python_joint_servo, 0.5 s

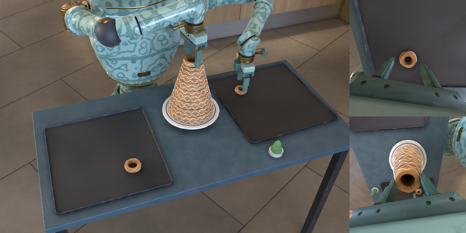R joints 118 -9 -78 77 -123 127 124, 428 118 282, 0 1 -100, -99 -17 0, 62. L joints 76 90 -82 132 104 -91 -29, 351 386 50, 0 1 -100, 99 -17 0, 68. Torso joints 225. Base. Camera 1516 -326 1084, -69 24 -68, 32 95 0
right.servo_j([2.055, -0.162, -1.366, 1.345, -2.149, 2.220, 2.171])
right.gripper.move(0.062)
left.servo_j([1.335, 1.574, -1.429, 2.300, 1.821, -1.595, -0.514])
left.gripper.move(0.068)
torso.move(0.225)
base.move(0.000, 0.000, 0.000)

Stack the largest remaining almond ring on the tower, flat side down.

right.servo_j([2.050, -0.162, -1.367, 1.347, -2.151, 2.218, 2.173])
right.gripper.move(0.081)
